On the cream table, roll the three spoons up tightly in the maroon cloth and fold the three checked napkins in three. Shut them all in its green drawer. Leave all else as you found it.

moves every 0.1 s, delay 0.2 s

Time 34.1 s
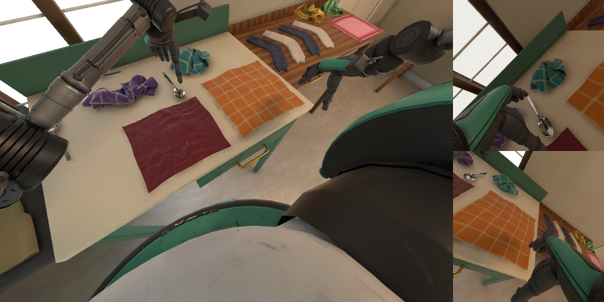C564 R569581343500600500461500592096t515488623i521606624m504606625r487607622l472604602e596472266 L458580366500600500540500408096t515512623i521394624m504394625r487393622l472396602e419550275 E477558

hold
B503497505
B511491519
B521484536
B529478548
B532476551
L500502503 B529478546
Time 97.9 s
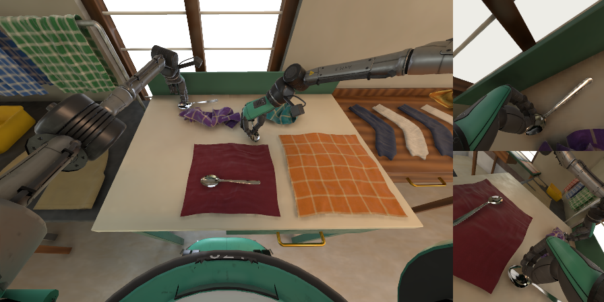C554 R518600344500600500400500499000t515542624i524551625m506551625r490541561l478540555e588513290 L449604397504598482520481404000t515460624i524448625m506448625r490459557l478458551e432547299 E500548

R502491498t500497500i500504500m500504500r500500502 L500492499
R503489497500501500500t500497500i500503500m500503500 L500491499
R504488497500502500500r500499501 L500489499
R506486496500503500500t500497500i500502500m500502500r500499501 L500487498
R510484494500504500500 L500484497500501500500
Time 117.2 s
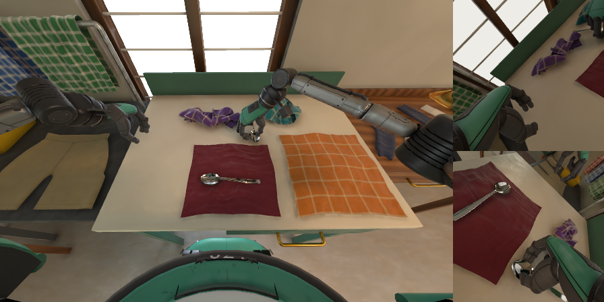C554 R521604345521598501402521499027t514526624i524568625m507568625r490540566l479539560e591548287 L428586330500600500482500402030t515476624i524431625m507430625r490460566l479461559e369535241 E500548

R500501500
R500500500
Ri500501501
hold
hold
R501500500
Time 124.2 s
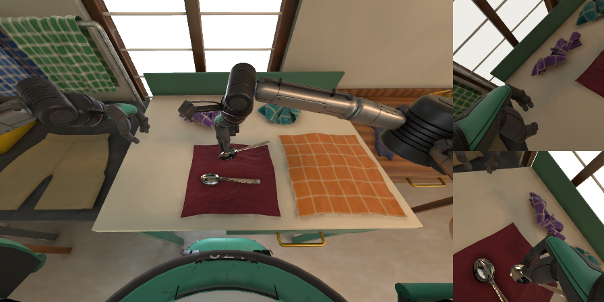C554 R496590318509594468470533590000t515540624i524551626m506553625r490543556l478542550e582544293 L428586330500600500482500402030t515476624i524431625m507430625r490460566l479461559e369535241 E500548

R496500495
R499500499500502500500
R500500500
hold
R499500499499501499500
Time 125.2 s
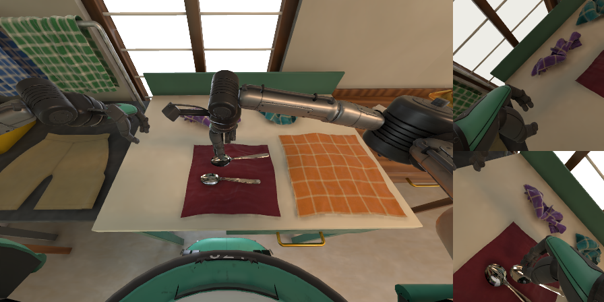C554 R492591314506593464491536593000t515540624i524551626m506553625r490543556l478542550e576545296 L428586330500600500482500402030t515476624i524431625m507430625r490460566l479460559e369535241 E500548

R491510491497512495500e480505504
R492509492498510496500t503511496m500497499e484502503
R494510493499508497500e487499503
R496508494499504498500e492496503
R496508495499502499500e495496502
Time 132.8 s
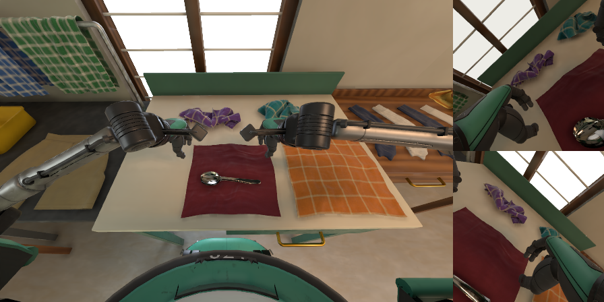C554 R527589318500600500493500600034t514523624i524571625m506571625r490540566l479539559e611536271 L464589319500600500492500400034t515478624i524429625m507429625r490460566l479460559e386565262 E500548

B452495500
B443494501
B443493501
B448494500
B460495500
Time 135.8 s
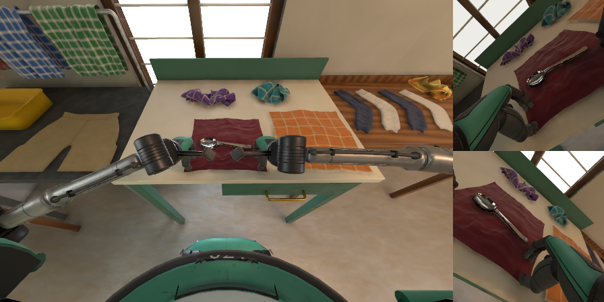C554 R524605316500600500500500600030t515525624i524569625m506570625r490540566l479539559e607544273 L466605316500600500499500400029t515475624i523431626m507431626r490460566l478461559e388570257 E500548

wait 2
R500501500 L500500500
R500502500 L500502500
R500503500 L500503500
R500502499 L500503500
R500502499 L500502500
R500503499 L500503500
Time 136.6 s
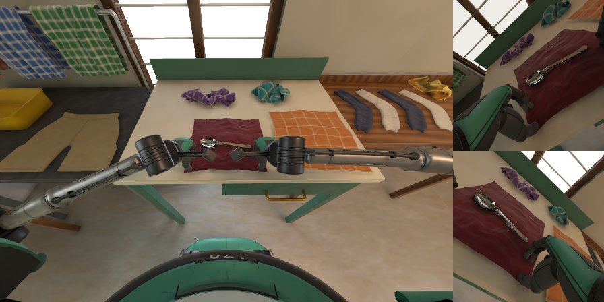C554 R524606316500600500500500600030t515525624i524569625m506570625r490540566l479539559e607545273 L466606317500600500499500400029t515475624i523431626m507431626r490460566l478461559e388570257 E500548

R500503500t500501500m500499500 L500503500t500498500i500502500m500502500
R501503501t500509498i499496499m500495498r500500499l500500499 L500503501i500502499
R501503503t501517496i499492498m500492497r500500497l501500497 L500503502
Rt502520494i499491498m500491497 L500503503t501490498i500506499m500504499r500500499l501499499
R500502503t502515495i499493498m500493498r500500497l501501497 Lt501482495i499509498m499507497r500500497l501499498
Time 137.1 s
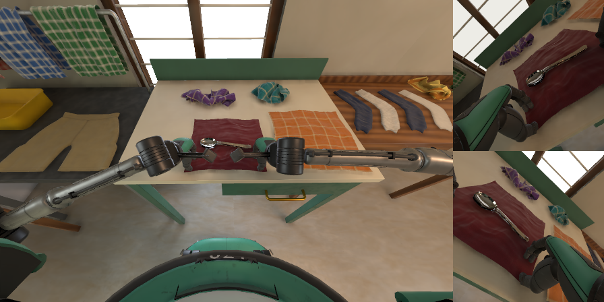C554 R524606317500600500500500600027t515526624i524568625m506568625r490540566l478539559e607545274 L466607317500600500499500400028t515475624i523432626m507432625r490460566l478461559e388571257 E500548

R500501502i499495499m500495499r500500497l501501497 L499502503t502479493i499510497m499509496l501499497
R500501502i500496500m500496500 L499502502t501485495i499508498m499508497r500500497
R500502502t500503500i500496500r500500497l500500498 L500501502r500500497l500500498
R500502503t500505499i500496499m499496499l500500498 L500501502i500504500m500503500r500500497l500500498
R500502503t500507498i499495499m499495498r500501497l500500498 L500502502t500496499i500504499m500503500r500500497l500500498
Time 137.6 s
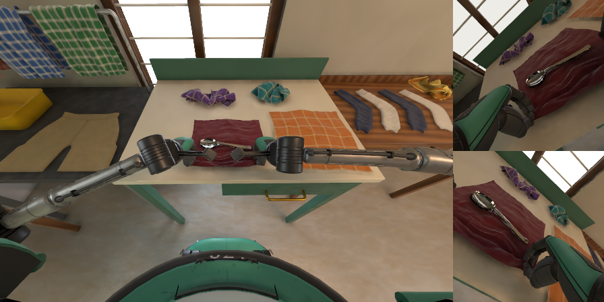C554 R525607317500600500500500600000t517546618i522559623m506559622r490540561l479540555e607545273 L466607318500600500499500400000t517457619i522442623m506441622r490460563l479460557e389571257 E500548

R500502503l500501498 L500502503t501495499i500505499m500503500r500500497l500499498
R500502503t501508498i499495499 L500502503t501493498i499505499m500504499l500499498
R500503503m500496499r499501499 L500502503i499505499r500499498l500499498
R500503503i500495499l500501499 L500503503t501492497i499506498m500504499r500499498l500499498
R500502503t501509497i500494499m500495499 L500503503t501491497m500504499
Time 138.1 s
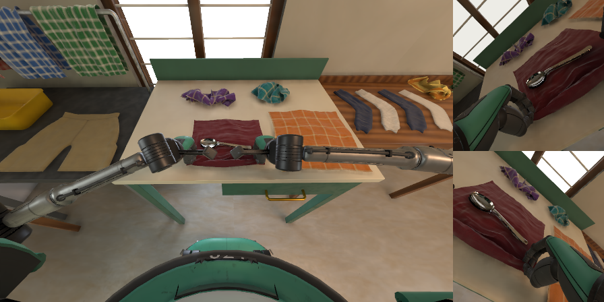C554 R525607319500600500500500600000t516545620i522557623m505556622r490541557l479541552e607545274 L466607319500600500499500400000t516455620i523446623m505445622r490460559l478460553e389571258 E500548

R500502503t501510496m500494498r500501499 L500503503r500499499l500499499
Ri499494498 L499503503i499505499m500504499
Rt501511496i499494498m500494498r500501499 L499502502t501491497i499506499r499499499
Lt501490496m500504498r499499499
Rt501512495 Lt501489496i499506498m500504498r499499499
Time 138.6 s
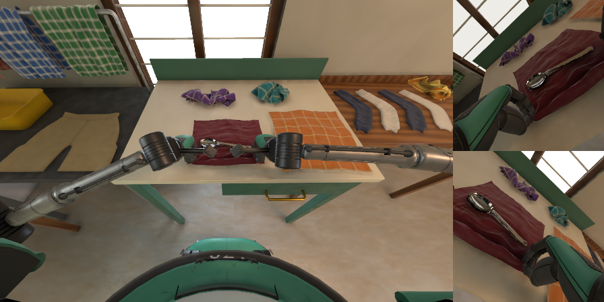C554 R524607320500600500500500600000t516544621i523555624m506555623r490542556l478542551e607545274 L466607320500600500499500400000t516454620i523447623m506447622r490459557l478458551e389571259 E500548

Ri498493498m500494497 Li499507497m500504498
Lr500499500
Lt502488495m500505498
R501503501t501513495m499493497
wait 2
R501501502498500500500i499492497 L500501501499500500500
R501499503497500500500 L500499502497500500500
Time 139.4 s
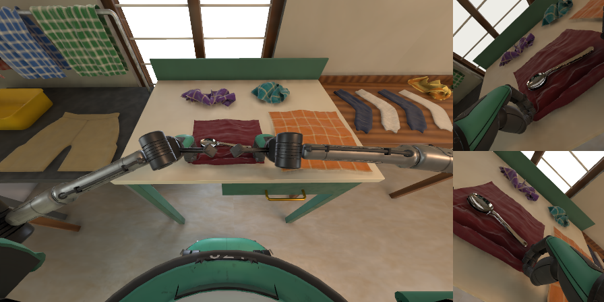C554 R524607320500600501500499600000t516544622i523555624m505554624r490543556l478542551e607545274 L466607321500600500499500400000t515453621i524448624m506448623r490457556l478458551e389571259 E500548

R501496504496501500500t501514494 L500496503496500500500
R500493504496501500500 L499493504496500500500i498507498
R500491504495500500500 L499491504495500500500
R500491503495500500500 L500491503495500500500
R500492503495500500500 L500491503495500501500i498509496m499505498
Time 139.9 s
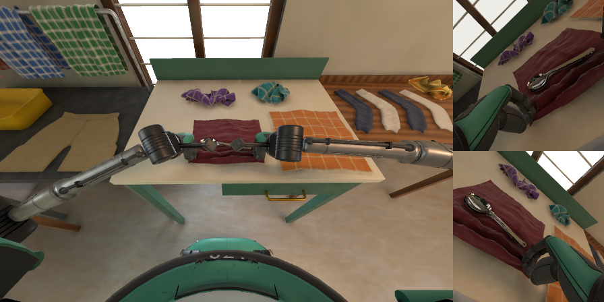C554 R525605321500600496501504600000t516545622i524555624m505554624r490543556l478542551e606544274 L466606321500600496499496400000t515452621i524447624m506449622r490457556l478458551e390571260 E500548

R500492503495500500500 L501491503496500501500
R500493503496500500500 L500492503496500500500
R500494503497500500500 L500494502497500500500t502490496i497508497
L500497501498500500500t500508504i499500501m501497503r500503510l501503509
Lt500505504i499502501m501500503
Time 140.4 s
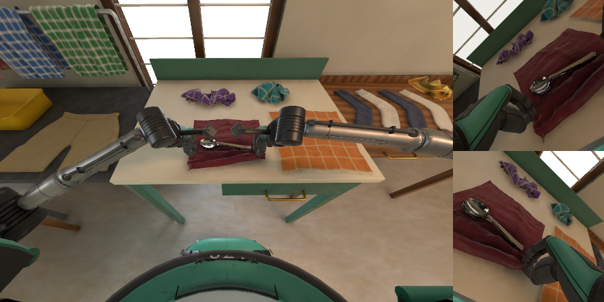C554 R525601322500599487501513599000t516545622i524555624m505554624r490543556l478542551e606542276 L466601322500599488500488401000t515452621i524448624m505450623r490457556l478458551e393570264 E500548

Lt500505502i499501500m501498501
Lt500495498i499506498m500503498r500500501l500500501
L500500499501500500500t500497498i499504498m500501498
L500499498502500500500t500501500i499502499m500499500r501500500
L501499497502500500500t499510502i500494500m500493501r500500501l500500501
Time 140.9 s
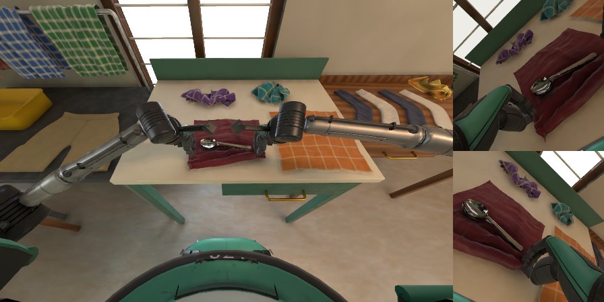C554 R525601322500599486501514599000t516545622i524555624m505554624r490543556l478542551e605542277 L466601323500599486500486401000t516455623i524448626m506449624r490460566l479461560e393570265 E500548

L501499496503500500500i500495500m500495501
L501500495504500500500t500510502i500493500m500493501
L501500495504500500500
L501499495504500500500t500506500i500495500m500494500l501500500
L501499495504500500500t500503500m500497500
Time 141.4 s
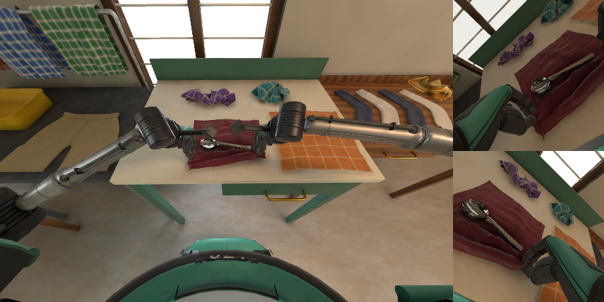C554 R525601322500599486501514599000t516545622i524555624m505554624r490543556l478542551e605542277 L466600321500600490500490400006t515463624i524442625m506443625r490460566l478461560e392570264 E500548

L501499495504500500500t500505500i500496500m500496500
L501500495503500500500t500502500i500498500m500498500
L501500496503500500500t500505500i500495500m500495500
L501499497503500500500t500510500i500491500m500490500
L500499498t500512500i500488500m500488500
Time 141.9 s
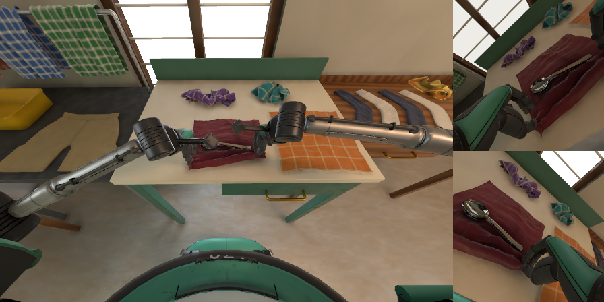C554 R525601322500599486501514599000t516545622i524555624m505554624r490543556l478542551e605542277 L467600319500600497499497400018t515470625i524436625m506436625r490460566l479461560e391570261 E500548

hold
hold
hold
hold
hold
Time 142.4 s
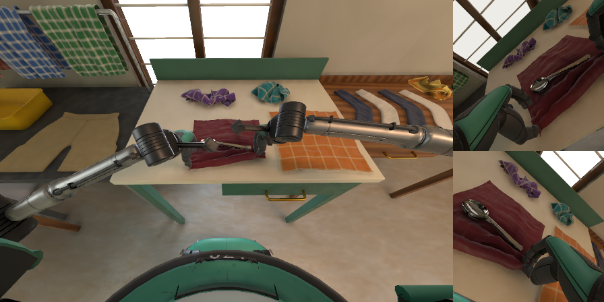C554 R525601322500599486501514599000t516545622i524555624m505554624r490543556l478542551e605542277 L467600318500600500500500400043t515482625i524424625m506424625r490460566l479461560e390570260 E500548

L501502499
L501504499
L501507499
L500508498
L500508498
L500507498
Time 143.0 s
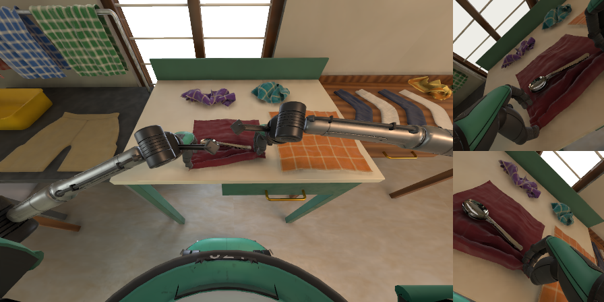C554 R525601322500599486501514599000t516545622i524555624m505554624r490543556l478542551e605542277 L468602318500600500499500400043t515482625i524424625m506424625r490460566l479461560e390571260 E500548

L501506499
L501506499
hold
hold
hold
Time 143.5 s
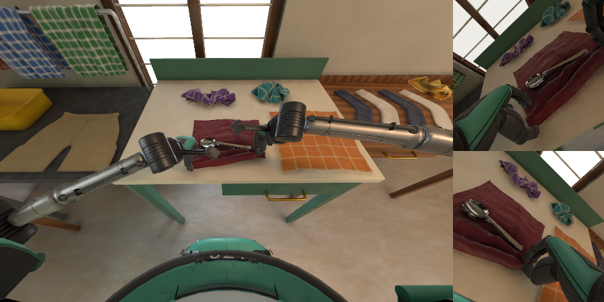C554 R525601322500599486501514599000t516545622i524555624m505554624r490543556l478542551e605542277 L468605317500600500499500400043t515482625i524424625m506424625r490460566l479461560e390572259 E500548

hold
L500502500
L500503500
L500504500
L500503499
L500503499
L500504500t500498500i500502500m500502500
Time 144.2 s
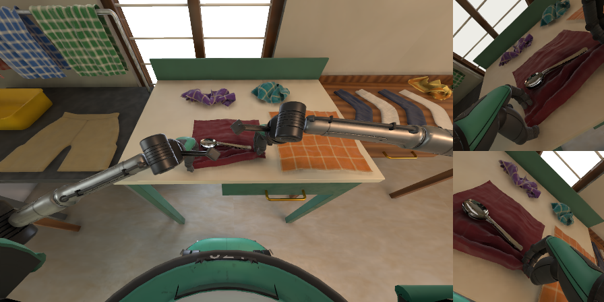C554 R525601322500599486501514599000t516545622i524555624m505554624r490543556l478542551e605542277 L468606317500600500499500400043t515482625i524424625m506424625r490460566l479461560e390572258 E500548

Li500503500m500503500
L500503501t500496500i500505500m500504500
Lt501489498i499504499m500503499r500500499l500500499
L499503502t502478495i499508498m500507498r500500497l500500497
Lt503466489i498515496m500514495
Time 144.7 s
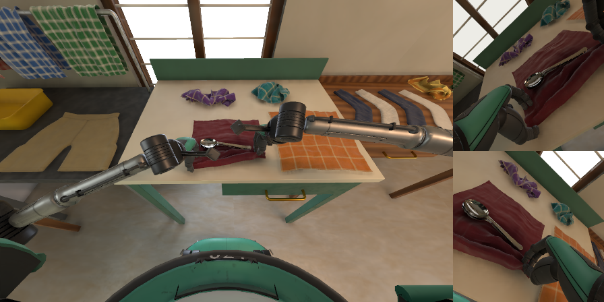C554 R525601323500599486501514599000t516545622i524555624m505554624r490543556l478542551e605542277 L468607318500600500499500400042t514482625i524425625m506426625r490460566l479461560e390572258 E500548

L500502501t504464485i498519495m500517494r500500497l501500497
L500501501i499516496m499514495r500500497l501499497
L500501501t502486494i499512497m499509498
L500502501t501490496i499511497m500507499r500500497l500500498
L500503501t501490496i499511497r500499497l500500498
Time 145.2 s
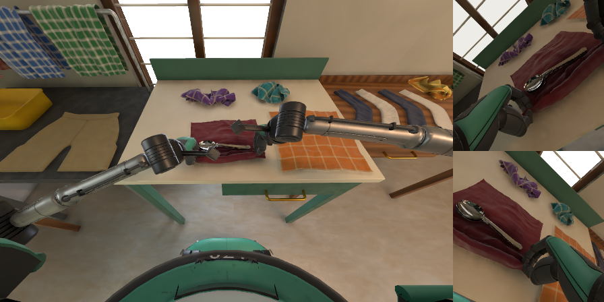C554 R525601322500599486501514599000t516545622i524555624m505554624r490543556l478542551e605542277 L468607318500600500499500400000t517450616i523439623m506441620r490460562l479461556e390572258 E500548

L500503502t500493498i499510498m500505499l500500498
Lr500499498l500499498
L500503502t500494499m500505499r500499498
Lt501487495i498513496m500508497l500499499
L499504502r500499499l500499499
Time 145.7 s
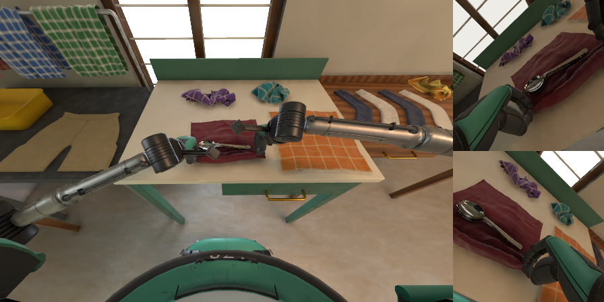C554 R525601323500599486501514599000t516545622i524555624m505554624r490543556l478542551e605542277 L468607319500600500499500400000t518451618i523440624m506443622r490459558l479460553e391572259 E500548

L499503502t502479489i497518493m499513494r499499499
Lt502478488i497519492m499514493
L499503502t502477487i497520492r500499499
Lt503476486i497521491m500514492
Lm500514492
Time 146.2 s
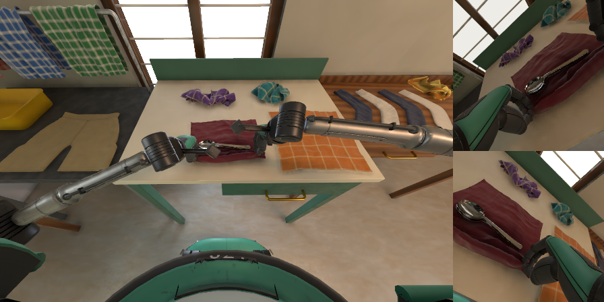C554 R525601323500599486501514599000t516545622i524555624m505554624r490543556l478542551e605542277 L468607320500600500499500400000t517451619i523440625m505444623r490458556l478458551e391572259 E500548

Lm500515492
Li499522491
Lm503513493
hold
L500503500t501475485i494522491m500509495
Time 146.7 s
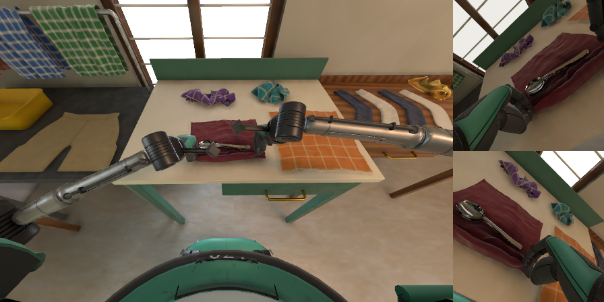C554 R525601323500599486501514599000t516545622i524555624m505554624r490543556l478542551e605542277 L468607320500600501499501400000t517450619i522439625m503446623r490457556l478458551e391572259 E500548

Li492522491
hold
Lt500474484i495524490
Lt500475485i501525490
Li502525490
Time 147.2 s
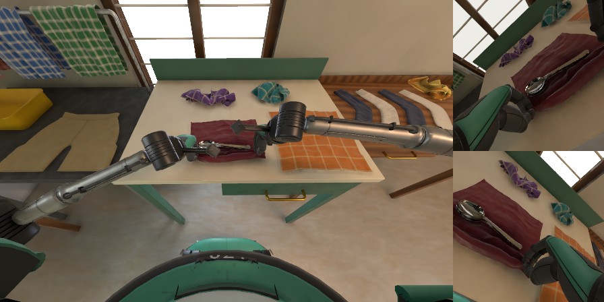C554 R525601323500599486501514599000t516545622i524555624m505554624r490543556l478542551e605542277 L468607320500600501499501400000t521449619i518438626m506453620r490457556l478458551e391572259 E500548

hold
Lt498475484i498527489
hold
hold
Lm500502500
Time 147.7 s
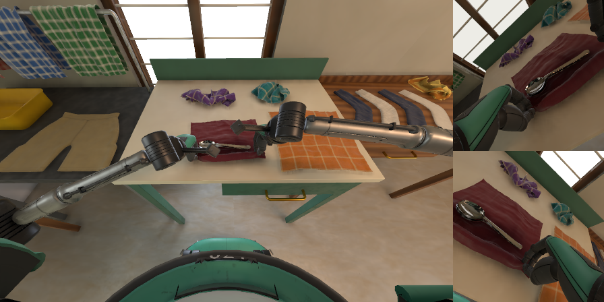C554 R525601323500599486501514599000t516545622i524555624m505554624r490543556l478542551e605542277 L468606320500600501499501400000t522449620i520437626m505458617r490457556l478458551e391572259 E500548

L500504499499500500500t498474484
hold
L500502500498500500500m499502499
L500500501497500500500t498474483
L500498502496500500500
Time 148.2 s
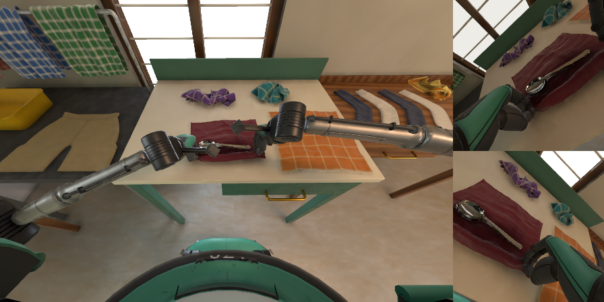C554 R525601323500599486501514599000t516545622i524555624m505554624r490543556l478542551e605542277 L468606320500600501500501400000t523449620i522437627m506458618r490457556l478458551e391572259 E500548

L500495503495500500500i497528488
L500493504495500500500
L500492503495500500500
L500492503495500500500t496473483
L499492503495500500500i492528489m500501500
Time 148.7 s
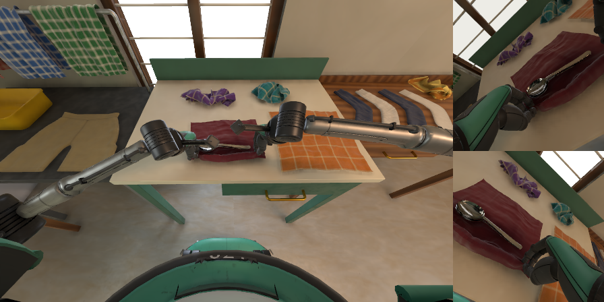C554 R525601322500599486501514599000t516545622i524555624m505554624r490543556l478542551e605542276 L468605321500600493500493400000t526449620i526437627m505460617r490457556l478458551e392572261 E500548

L500494502496500500500
L500495501497500500500
L500496501498500500500m500501499
Li492529488
hold
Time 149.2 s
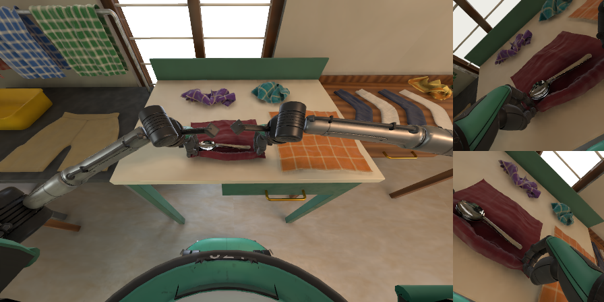C554 R525601322500599486501514599000t516545622i524555624m505554624r490543556l478542551e605542276 L468602322500599487500487401000t525449620i527437627m505461617r490457556l478458551e394572265 E500548

hold
Lt498473482
hold
R500499501499500500500
R500498503497500500500 L499498502498500500500
R500497505496500500500 L498495504495500501500
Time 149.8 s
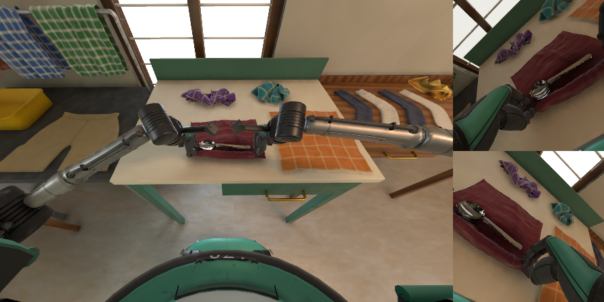C554 R525601322500599486501514599000t516545622i524555624m505554624r490543556l478542551e605542277 L467601322500599486500486401000t522448620i523437627m505462616r490457556l478458551e394571265 E500548

R500496506494500500500 L498494506494500501500
R500496507493500500500 L499494507493500500500
R500496509492500500500 L498494508492500500500
R500497510491500500500 L498494509491500500500
R500497510490500500500 L499495510491500500500
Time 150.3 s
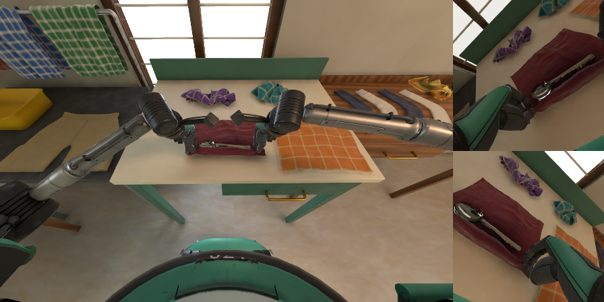C554 R525599325500598478501522598000t516545622i524555624m505554624r490543556l478542551e604541278 L467599324500598478500478402000t522448620i523437627m505462616r490457556l478458551e396571268 E500548

R500497511490500500500 L499497511490500500500
R500497512490500500500 L500497512489500500500
R500498513489500500500 L500498512489500500500
R500499512489500500500 L500499512489500500500e509489517
R500500512489500500500 L500500512489500500500e506484518
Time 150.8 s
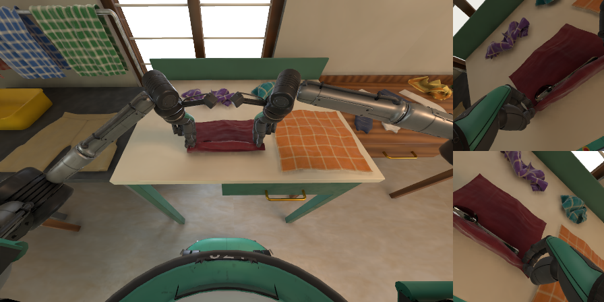C554 R525597329500592462501538592000t516545622i524555624m505554624r490543556l478542551e599540283 L466597328500592461500461408000t522448620i523437627m505462616r490457556l478458551e402570275 E500548

R500501511490500500500 L500501512490500500500e505482517
R500502510490500500500 L500502511491500500500i496530487e506484514
R500503509491500500500 L500502509491500500500e507487512
R500504508492500499500 L500503508492500500500e508490511
R500504507493500499500 L500503507493499500500e507492509
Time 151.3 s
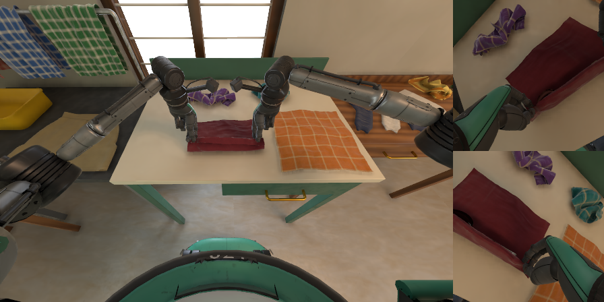C554 R525597335499583445500555583000t516545622i524555625m505554624r490543556l478542551e592540288 L466597334499583445500445417000t522448620i523437627m505462616r490457556l478458551e406563283 E500548

R500502506495500500500 L500503505495499500500e506494507
L499501503497500500500e503496504
R500500500499500500500
hold
hold
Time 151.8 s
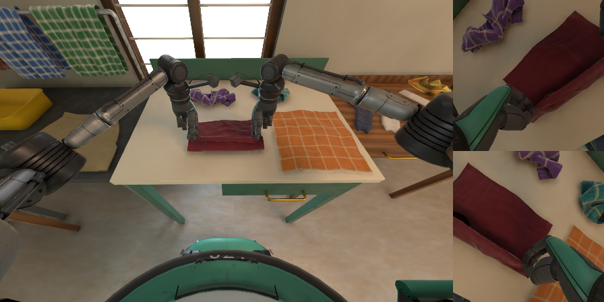C554 R525599338500577436500564577000t516545622i524556625m505554624r490543556l478542551e587541291 L466598336500577436500436423000t522448620i523437627m505462616r490457556l478458551e409559287 E500548

hold
R500501502498500500500 L500501502498500500500
R501503503496500500500 L500502504496500500500
R501504505494500500500 L500503506494500500500
R501505506493500500500 L500504506494500500500
